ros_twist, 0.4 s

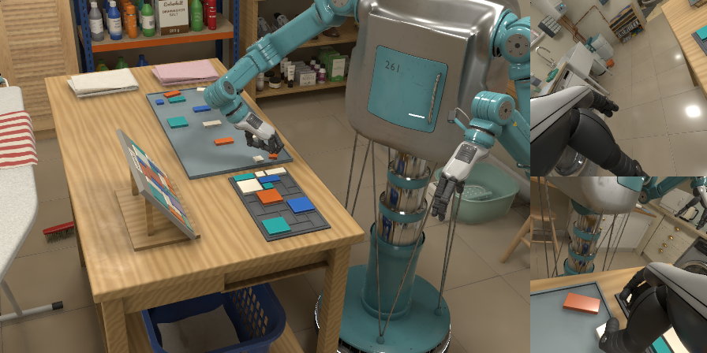R 308 -307 895, -30 -5 -95, -16 99 0, 20, tips 17 22 107, 17 71 108, 7 44 74. L 361 252 1006, -3 0 -100, -100 0 3, 96, tips 15 12 123, 21 -106 124, 4 -106 125. Base. Camera 1524 619 1782, -67 -51 -54, -62 78 3

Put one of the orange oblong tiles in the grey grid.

right_twist: {linear: {x: -0.106, y: -0.012, z: -0.036}, angular: {x: 0.00, y: -0.01, z: 0.68}}
right_gripper: {position: 0.020}
right_thumb: {thumb_x: 0.000, thumb_y: 0.000, thumb_z: 0.000}
right_index: {index_x: 0.000, index_y: 0.000, index_z: 0.000}
right_middle: {middle_x: 0.000, middle_y: 0.000, middle_z: 0.000}
left_twist: {linear: {x: 0.000, y: 0.000, z: 0.000}, angular: {x: 0.00, y: 0.00, z: 0.00}}
left_gripper: {position: 0.096}
left_thumb: {thumb_x: 0.000, thumb_y: 0.000, thumb_z: 0.000}
left_index: {index_x: 0.000, index_y: 0.000, index_z: 0.000}
left_middle: {middle_x: 0.000, middle_y: 0.000, middle_z: 0.000}
cmd_vel: {linear: {x: 0.000, y: 0.000}, angular: {z: 0.000}}
